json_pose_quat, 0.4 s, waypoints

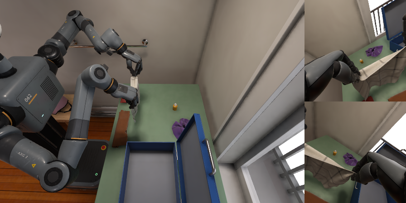R 532 8 286, 0 12 -99, 100 0 0, 0, tips 16 40 124, 24 52 125, 6 50 126, -13 48 121. L 528 212 292, 1 -17 -98, -100 -4 -1, 0, tips 15 -37 124, 23 -44 123, 6 -51 125, -13 -47 121. Base. Camera 666 -450 825, -5 65 -76, 100 5 -2
{"right": {"position": [0.532, 0.008, 0.286], "rotation": [0.044, -0.707, -0.705, -0.042], "gripper": 0.000, "thumb": [0.016, 0.040, 0.124], "index": [0.024, 0.052, 0.125], "middle": [0.006, 0.050, 0.126], "ring": [-0.013, 0.048, 0.121]}, "left": {"position": [0.528, 0.212, 0.292], "rotation": [0.058, 0.717, -0.691, 0.066], "gripper": 0.000, "thumb": [0.015, -0.037, 0.124], "index": [0.023, -0.044, 0.123], "middle": [0.006, -0.051, 0.125], "ring": [-0.013, -0.047, 0.121]}, "base": [0.000, 0.000, 0.000]}

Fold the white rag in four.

{"right": {"position": [0.529, 0.005, 0.290], "rotation": [0.035, -0.702, -0.710, -0.028], "thumb": [0.019, 0.059, 0.117], "index": [0.023, 0.040, 0.120], "middle": [0.006, 0.042, 0.122]}, "left": {"position": [0.526, 0.213, 0.291], "rotation": [0.059, 0.711, -0.697, 0.066], "thumb": [0.019, -0.058, 0.116], "index": [0.023, -0.037, 0.120], "middle": [0.006, -0.044, 0.122], "ring": [-0.012, -0.047, 0.121]}}
